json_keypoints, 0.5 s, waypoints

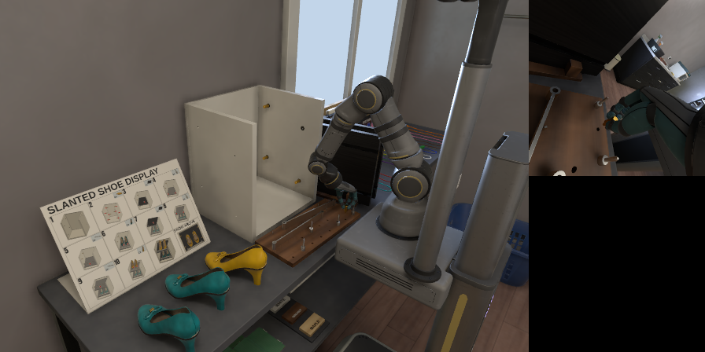R 292 -87 72, -4 -5 -100, -68 -73 7, 3, tips 13 32 105, 20 46 105, 5 49 106. Base. Camera -232 986 773, 58 -68 -45, -76 -65 2
{"arm": {"points": [297.1, -81.4, 191.4, 300.1, -78.9, 70.9, 284.3, -96.0, 72.4], "thumb": [12.5, 31.9, 104.8], "index": [20.2, 46.1, 105.4], "middle": [5.4, 49.4, 105.8]}, "base": [0.0, 0.0, 0.000]}

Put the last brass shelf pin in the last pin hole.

{"arm": {"points": [356.3, -52.2, 203.1, 331.7, -82.7, 89.3, 323.4, -99.1, 97.2], "thumb": [12.8, 42.1, 101.6], "index": [19.2, 41.9, 103.9], "middle": [5.4, 41.5, 101.8]}, "base": [0.0, 0.2, 0.000]}
